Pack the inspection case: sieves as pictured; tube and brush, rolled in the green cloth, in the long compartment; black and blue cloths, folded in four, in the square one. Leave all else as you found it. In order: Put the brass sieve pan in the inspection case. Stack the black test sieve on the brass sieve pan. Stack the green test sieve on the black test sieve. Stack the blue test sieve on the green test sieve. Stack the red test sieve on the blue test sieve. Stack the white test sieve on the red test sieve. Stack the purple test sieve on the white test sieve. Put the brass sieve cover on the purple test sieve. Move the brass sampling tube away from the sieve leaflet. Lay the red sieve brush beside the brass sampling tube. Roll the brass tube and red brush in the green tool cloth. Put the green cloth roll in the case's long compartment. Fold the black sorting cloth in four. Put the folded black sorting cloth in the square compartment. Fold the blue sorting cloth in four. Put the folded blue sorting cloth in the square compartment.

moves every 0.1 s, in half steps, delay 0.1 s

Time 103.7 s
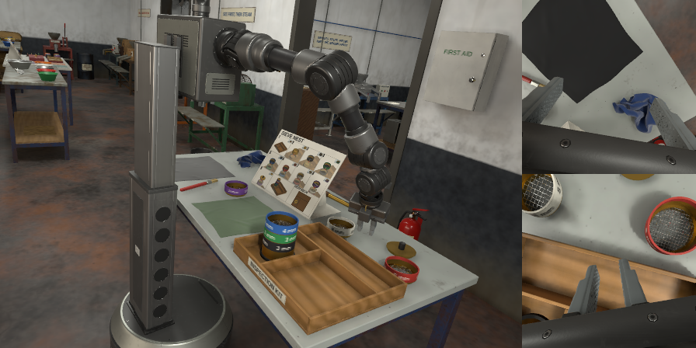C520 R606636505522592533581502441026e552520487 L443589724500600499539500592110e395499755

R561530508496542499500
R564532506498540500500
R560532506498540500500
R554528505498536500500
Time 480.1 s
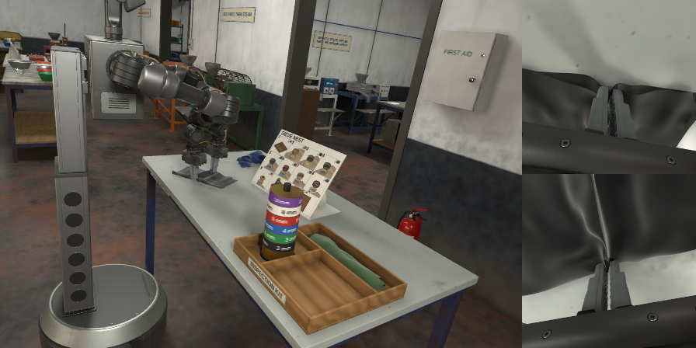C520 R443662651505599509585500448005e477568604 L462662682494599492585500448005e425557716

R500460500 L500460500
R500472500 L500472500
L498488499
hold
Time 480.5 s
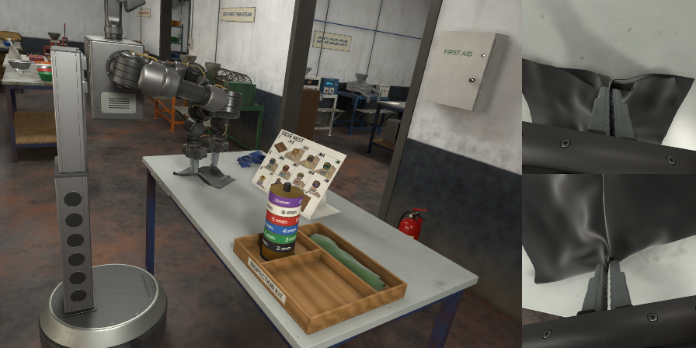C520 R443655651505599509585500448005e479564605 L462655682494599492585500448002e424552718

hold
hold
hold
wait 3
R500510500 L500510500
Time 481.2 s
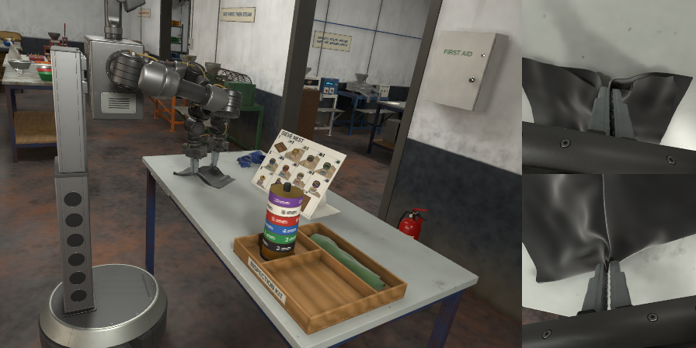C520 R443655652505599509585500448005e479564605 L462655681494599492585501448002e424552718

R500520500e494510504 L500520500
R498528499e494512504 L500526500
R498528499e492516503 L500524500
R498528499 L498520499
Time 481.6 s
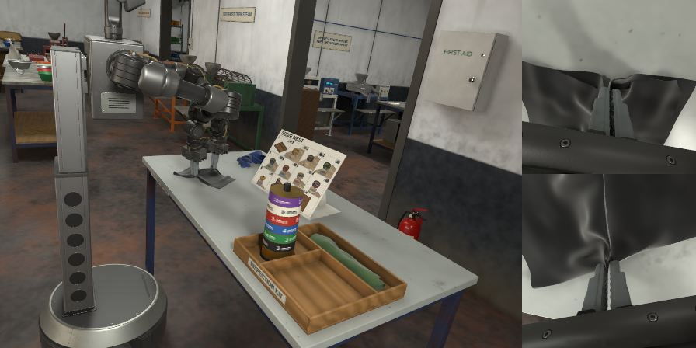C520 R443660651505599509585500448005e478566605 L462659682494599492585501448002e425555717

R500524500 L500514500500500500518
R502518501
R500514500 L500502500500500500534
R498510499
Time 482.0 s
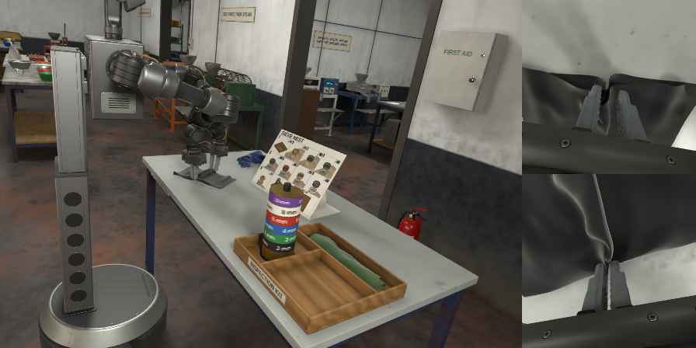C520 R444664652505599509585500448005e477569604 L462661682494599492585501448034e425557716

L500500500500500500510
R500502500 L505498507
L509496513
hold
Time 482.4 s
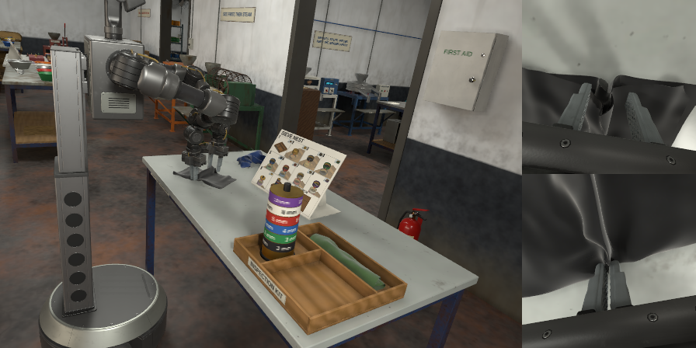C520 R443665651505599509585500448005e477570604 L463661682494599492585501448044e425557716

L502498505
hold
R500500500
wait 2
L496508498
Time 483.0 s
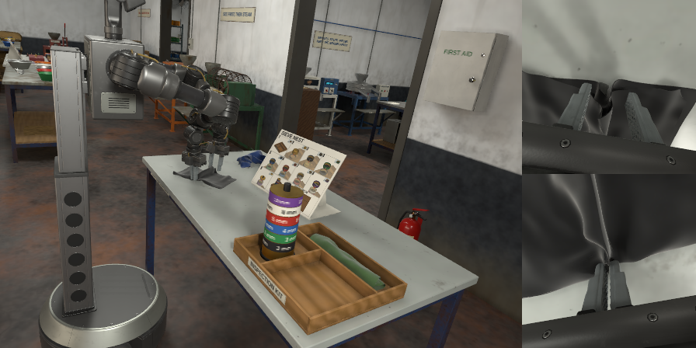C520 R443665651505599509585500448005e477570604 L463661683494599492585501448044e425556716

L491516495500500500497
L491522495
L496520498
L500516500500500500495
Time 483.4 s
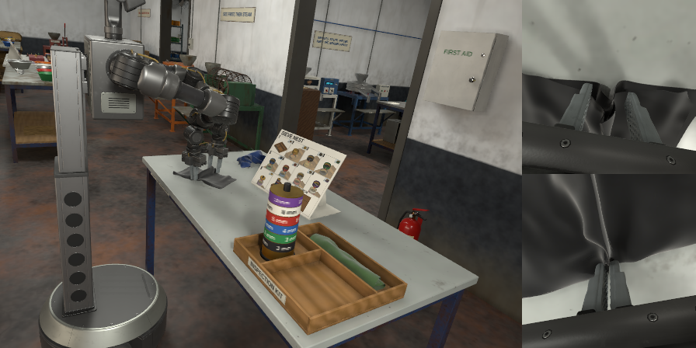C520 R443665652505599509585500448005e477570604 L462664683494599491585501448041e424558716

L500510500
hold
hold
L500500500500500500494
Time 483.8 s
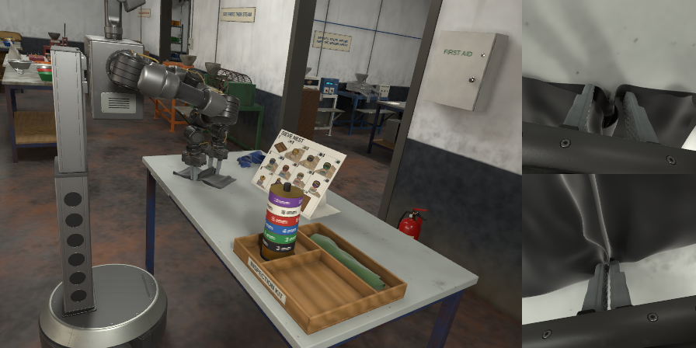C520 R443665652505599509585500448005e477570604 L462666683494599492585501448037e424560715

hold
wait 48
L500500500500500500494
hold
hold
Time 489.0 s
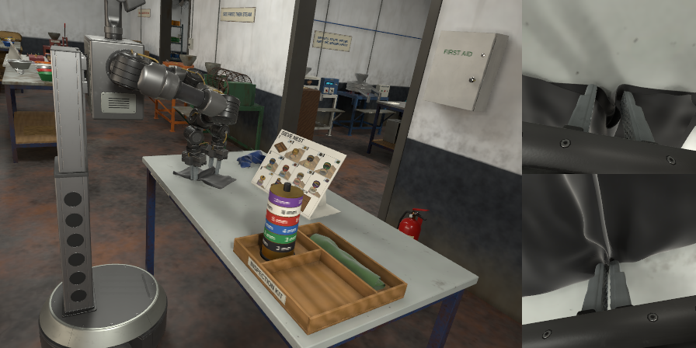C520 R443665652505599509585500448005e477570604 L462666683494599491585501448027e424560715

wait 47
L500500500500500500494
hold
hold
hold
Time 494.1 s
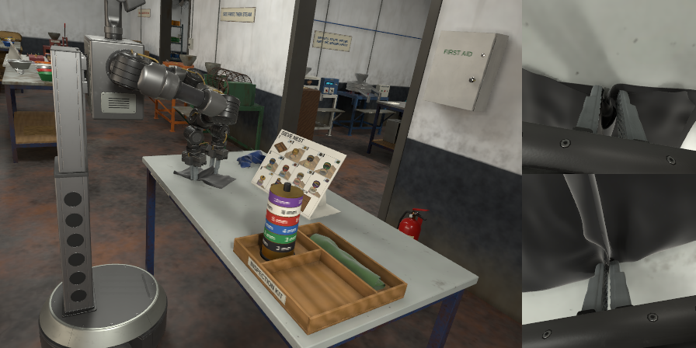C520 R443665652505599509585500448005e477570604 L462666683494599491585501448019e424560715

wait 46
L500500500500500500494
hold
hold
L498500499500500500497
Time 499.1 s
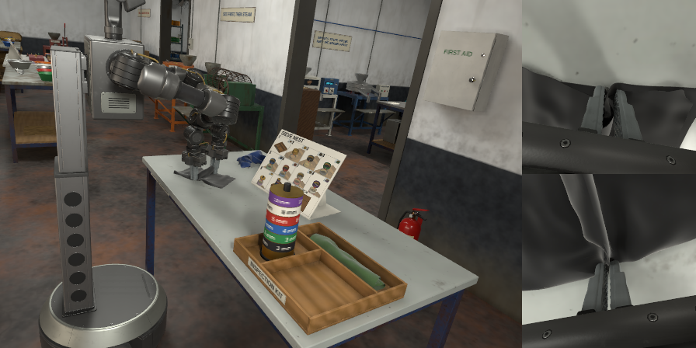C520 R443665652505599509585500448005e477570604 L462666683494599491585501448013e424560715

hold
hold
hold
L500500500500500500497
hold
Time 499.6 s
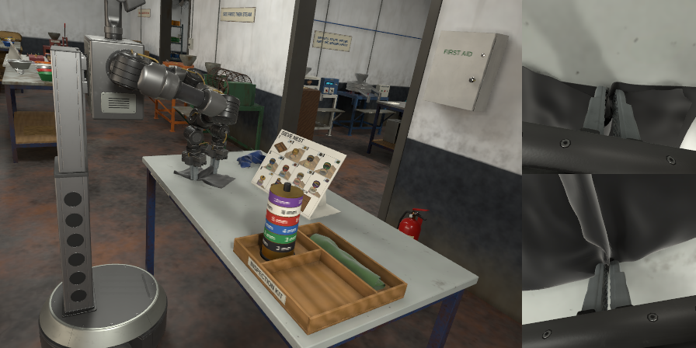C520 R443665652505599509585500448005e477570604 L462666683494599491585501448005e424560715

hold
hold
L499500502500500500495
hold
L500500500
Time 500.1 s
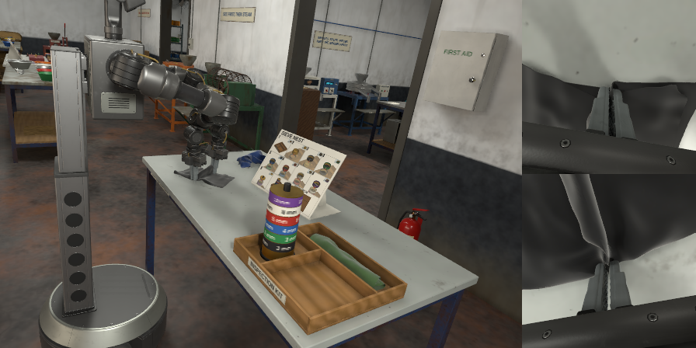C520 R443665651505599509585500448005e477570604 L462666683494599491585501448003e424560715

hold
hold
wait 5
R500498500 L500494500
R500494500 L500490500
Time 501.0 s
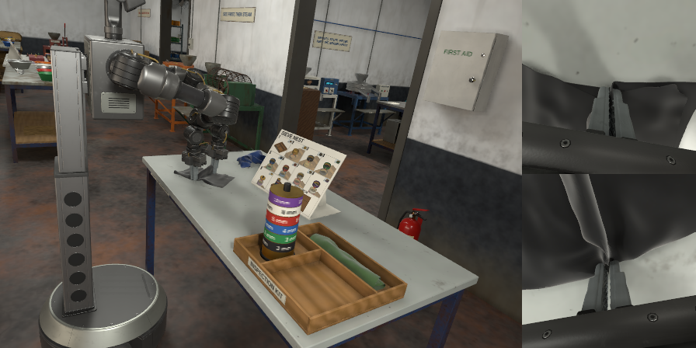C520 R443665651505599509585500448005e477570604 L462665683494599491585501448003e424560715

R500486500 L500482500
R500480500 L500478500
R500472500 L500472500
R498466499 L500468500
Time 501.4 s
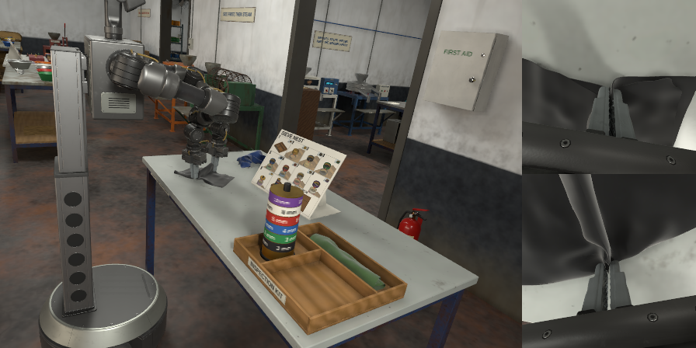C520 R443661652505599509585500448005e477567604 L462661683494599491585501448003e424557717

R500462500 L500462500
R500458500 L500456500
R500458500 L500456500
R500456500e505462507 L500456500e500464509
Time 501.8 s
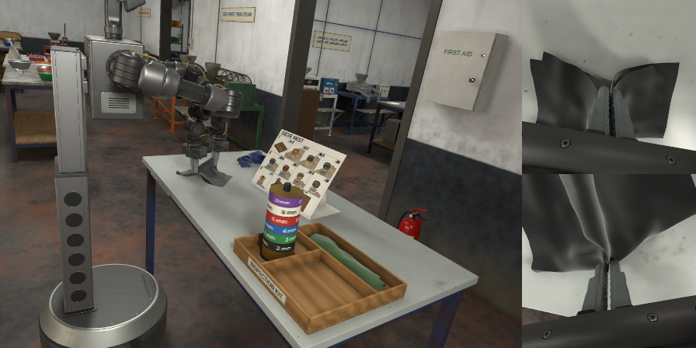C520 R443653652505599509585500448005e479562605 L462653683494599491585501448003e424552719

R498460499e504452513 L500460500e500464504
R500462500e503442515 L498462499
R498470499 L498470499
R500474500 L500474500
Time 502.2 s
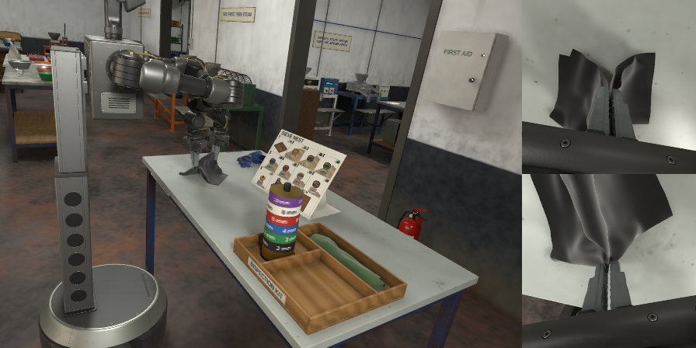C520 R444647651505599509585500448005e480555607 L462647683494599491585501448003e424547720

R498486499500500500500 L500486500
R500494500
hold
hold
R500498500 L500498500
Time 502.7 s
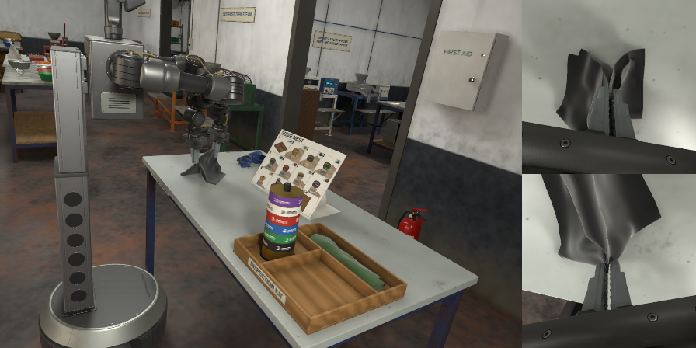C520 R443644651506599509585500448005e480551607 L462644683494599491585501448003e424544721

R500490500500496500500 L500488500500498500500
R501478498500494500500 L497476501500494500500
R504464497500492500500 L494464504500490500500
R504454497500490500500 L491454504500488500500
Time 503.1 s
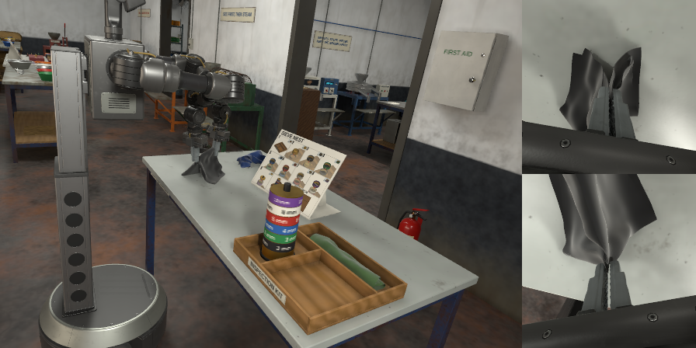C520 R443641651505599509587500450005e480550607 L462642683494599491586501450003e424543721

R503446499500486500500 L489446504500488500500
R501444498500484500500 L486442506500486500500
R500444496500484500500e496420504 L481442506500484500500
R498448495498484499500 L478446504500484500500
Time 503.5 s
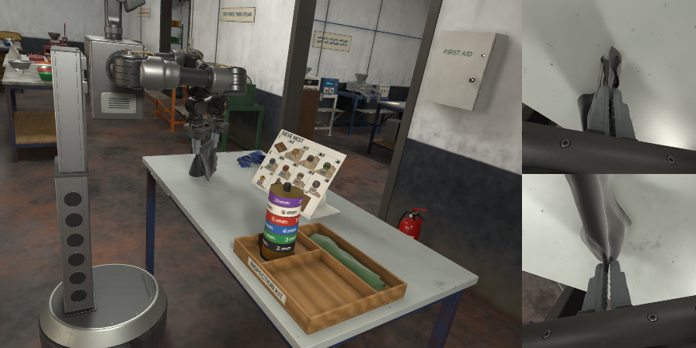C520 R444630651504599510591500459005e482538606 L459630684496599491591500459003e420535727

R494448495498482499500 L473448504500482500500
R491450495500482500500 L470448505500482500500
R491450495500480500500 L467450503499480502500
R489454495500480500500 L466452501499480502500e477464524
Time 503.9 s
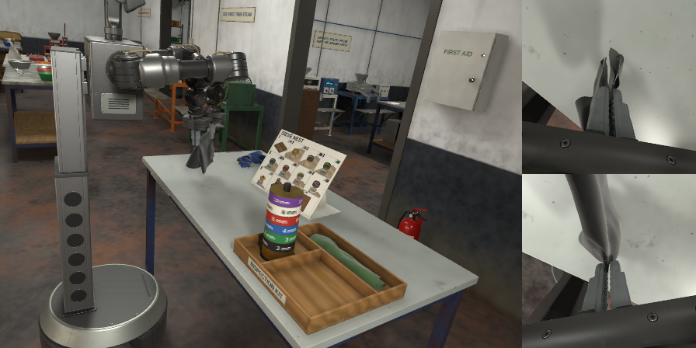C520 R443621650504599510595500469005e481529605 L454621685497600490595500469003e417531731

R489456495500480500500 L463456502499478502500e478470522
R489460495500480500500 L463458502500480500500e476468521
R488462494499480502500 L462462501500480500500e477468520
R487464495499480502500 L461466498500480500500e478458513
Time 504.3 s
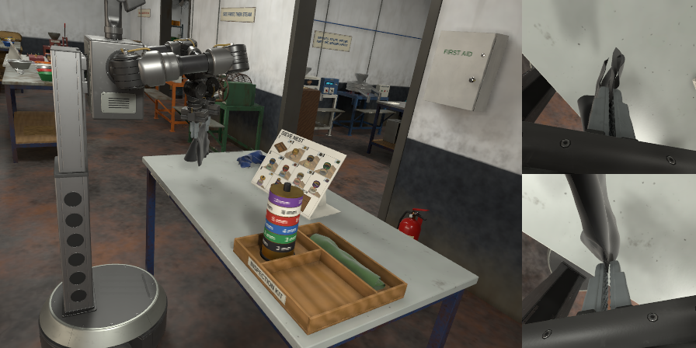C520 R440612649502599511599500484005e481521604 L446612685498599490599500484003e411523737

R487468495500482500500 L464470495499480502500e481464511
R489478495500484500500 L468478497499484502500
R491484495500488500500 L477482497500488500500
R495490497500492500500 L483488498500492500500
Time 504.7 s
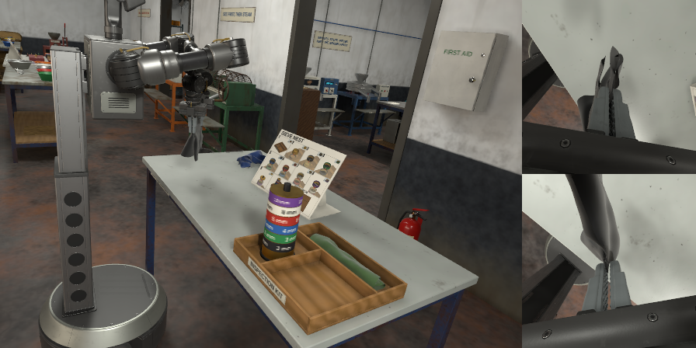C520 R438607648501599511600500495005e480517603 L440606685499599490600500495003e407518739

R496494500500494500500 L492494498
R498498499
hold
L500500500
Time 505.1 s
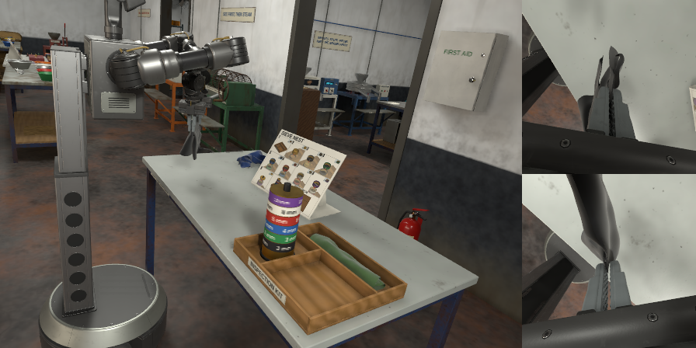C520 R438606648500599511600500498005e480516603 L439606685499599490600500497003e407517740

hold
hold
hold
hold
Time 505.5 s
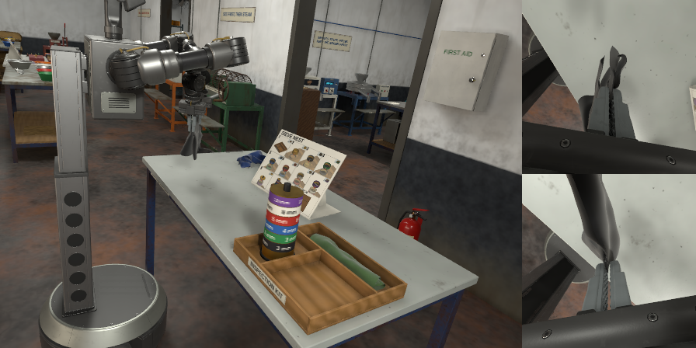C520 R438606648500599511600500498005e480516603 L439606685499599490600500497003e407517740

hold
hold
hold
hold
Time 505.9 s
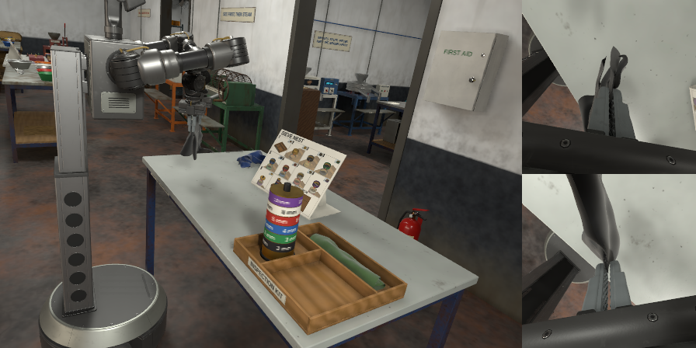C520 R438606648500599511600500498005e480516603 L439606685499599490600500497003e407517740

hold
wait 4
L497500501500498500500
B500500497
B500500491
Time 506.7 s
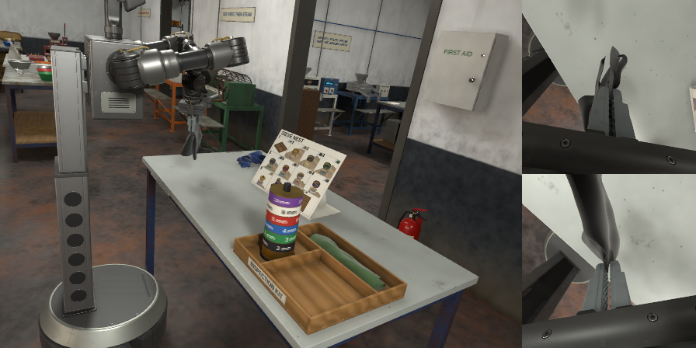C520 R438606648500599511600500498005e480516602 L439606685499599490600500497003e407517740

B500500483
B500500474
L504498497 B500500465
B500500456
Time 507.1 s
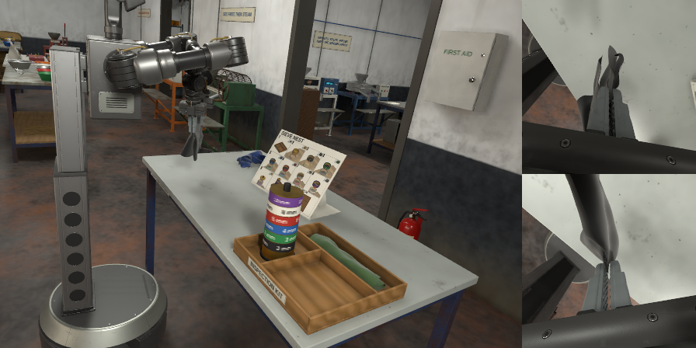C520 R440606642501599511600500491005e479516594 L444606679499599489600500491003e415517736

B500500449
L499500497 B500500442
B500500436
L501500496 B500500431
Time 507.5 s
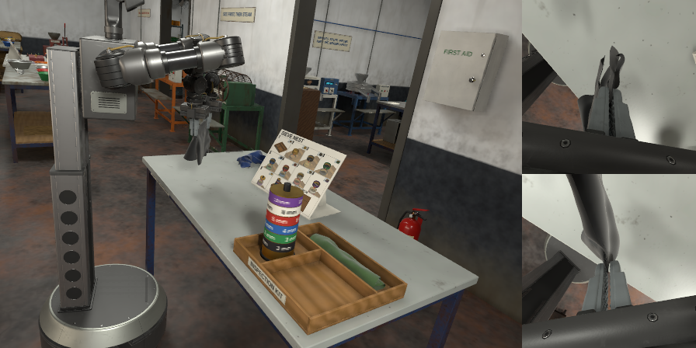C520 R444606628503599510597500475005e475516575 L454606664497599490597500475003e435517725

R500500498 L500500498500502500500 B500500425
B500500419
R501500496500502500500 B500500416
R498498498 B500500413
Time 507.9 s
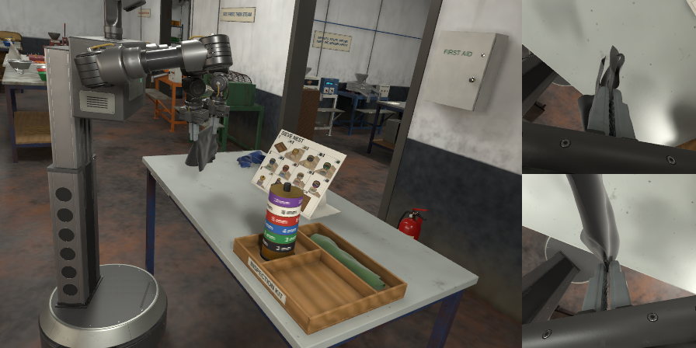C520 R447606610505599510590500457005e468516555 L463606644495599491590500456003e452517710

L498498498 B500500412
B500500412
B500500412
B500500413
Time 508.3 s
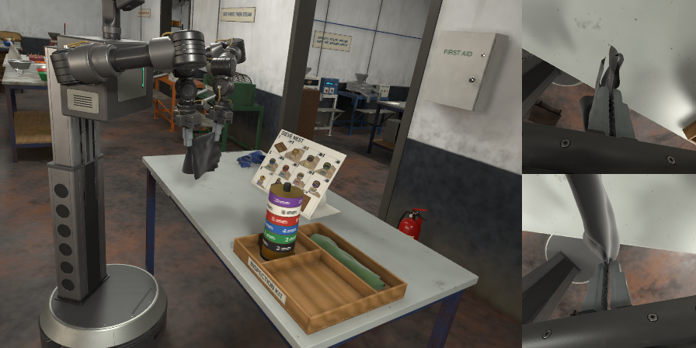C520 R443606584507599508574500433005e446516523 L468606612493599492574500433003e479517675

B500500415
L500500500 B500500417
B500500420
B500500426
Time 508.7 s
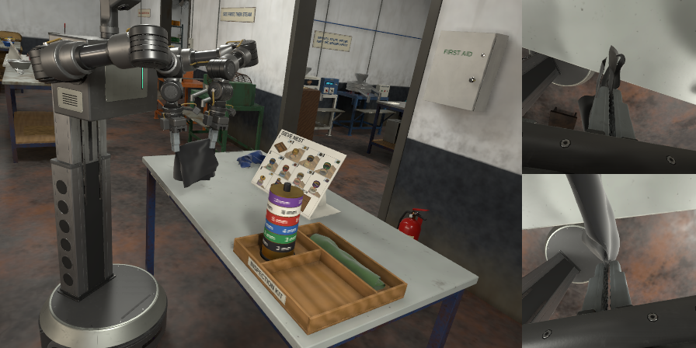C520 R436606566509599506559500419005e429516508 L466606588491599494559500419003e489517651

B500500430
B500500436
B500500443
R501500502 L500500503 B500500450
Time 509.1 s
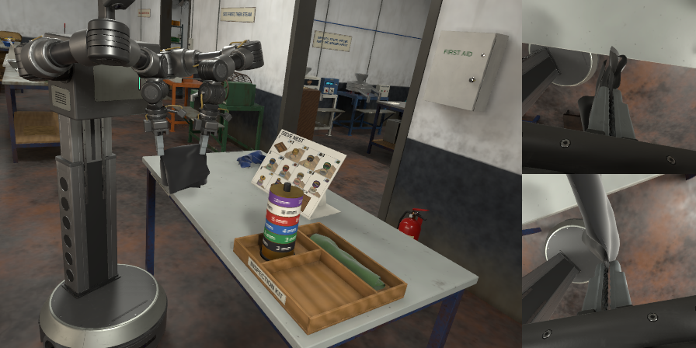C520 R426606552510599505542500409005e407516495 L460606567490599496542500409003e494517623

B500500459
B500500466
L503498503 B500500476
B500500484
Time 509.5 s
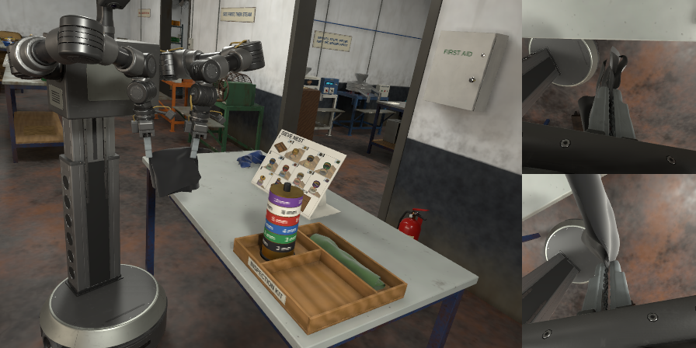C520 R419606544510599503532500405005e393516489 L454606555490599497532500405003e495518606

R501500501500498500500
L500500503 B504500498
R501500501 B510500500
B519500500
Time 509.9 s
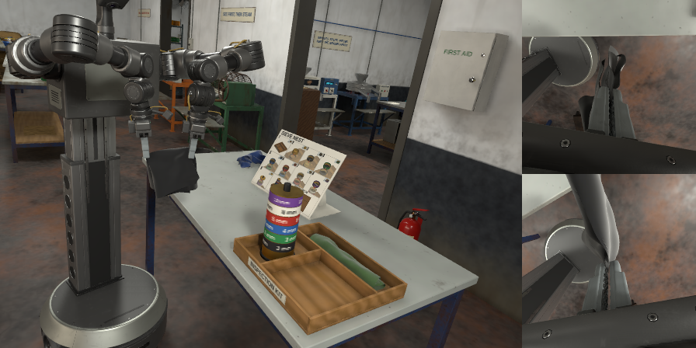C520 R419606542511599503531500405005e390516488 L454606554490599497530500404003e495517602

B527500500
B536500500
B543500500
B550500500
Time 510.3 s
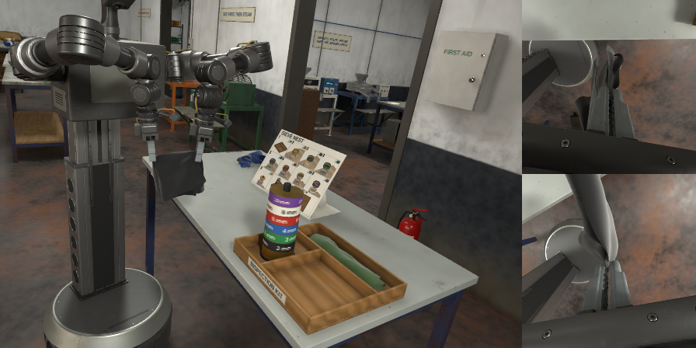C520 R427606534511599503531500405005e397516481 L462606545490599497530500404003e503517595

B556500499
B562500499
R501500499 B567500499
B569500499
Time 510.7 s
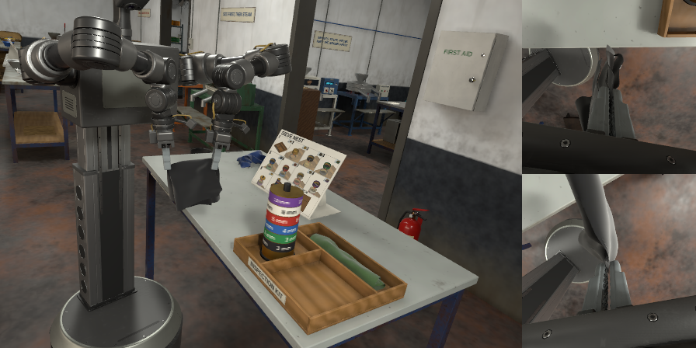C520 R444606517511599503530500405005e413516465 L479606529490599497529500404003e519517579

B572500499
B574500499
B575500499
B574500499
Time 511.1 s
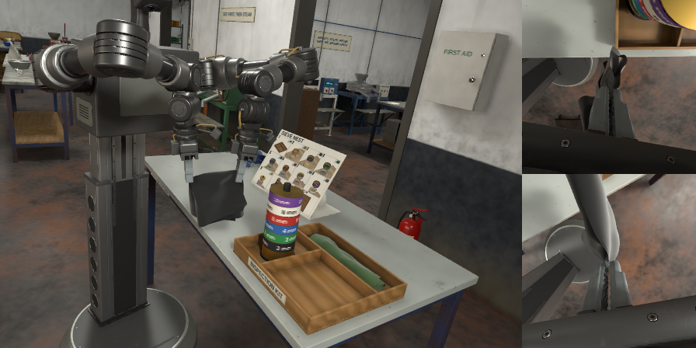C520 R468606493510599503530500405005e439516439 L503606504490599497529500404003e545517553

B573500499
B572500499
B568500499
B562500499
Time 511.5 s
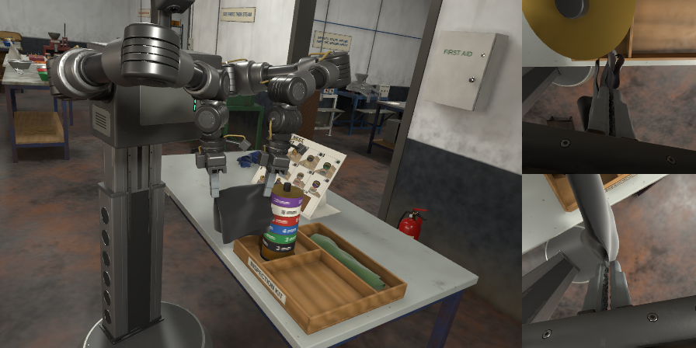C520 R486606475510599503530500405005e454516423 L522606486490599497529500404003e561517536

B558500499
B552500499
B545500499
B538500499
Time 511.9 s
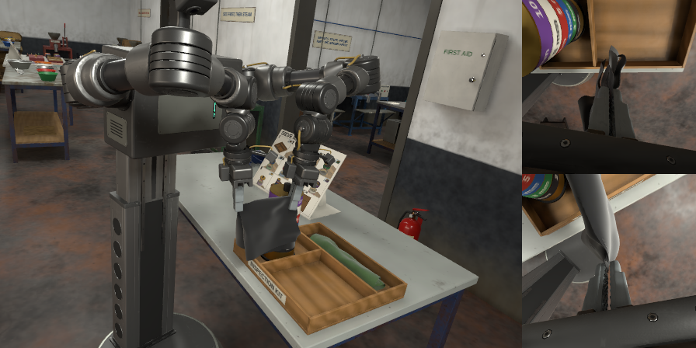C520 R504606457510599503530500405005e474516403 L539606468490599497529501404003e581517516

B531500500
B523500500
B514500500
B506500501
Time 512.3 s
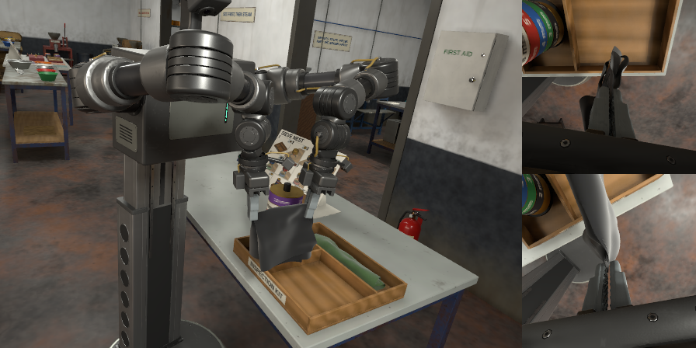C520 R511606450510599503530500404005e480516397 L546606461490599498529501404003e587517510

B506500512
B512500530
B521501549
R510504499 L511504500 B525501559
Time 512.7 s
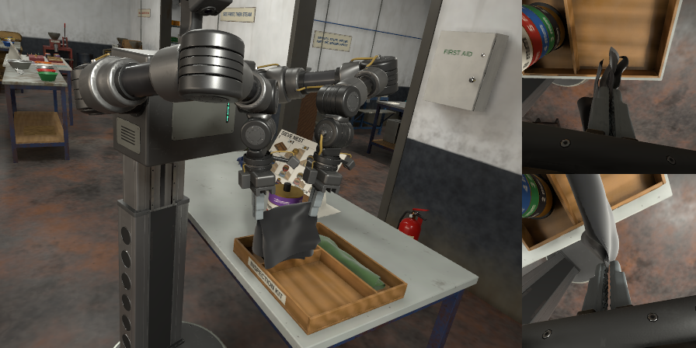C520 R515605451511599504535500406005e487516395 L550605464491600497534500406003e590517512

R511504501 B527501561
L504502502500498500500 B523501553
B516501539
R490496499 B507500518
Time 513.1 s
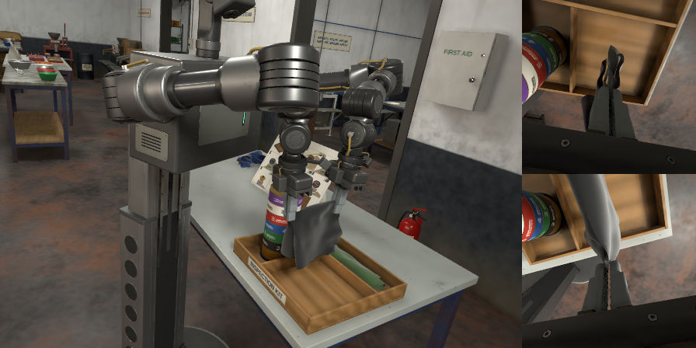C520 R535606457509599505549500413005e514516397 L568606475490599495549501413003e597517529

L490496499
R492498495 L492496495
hold
hold
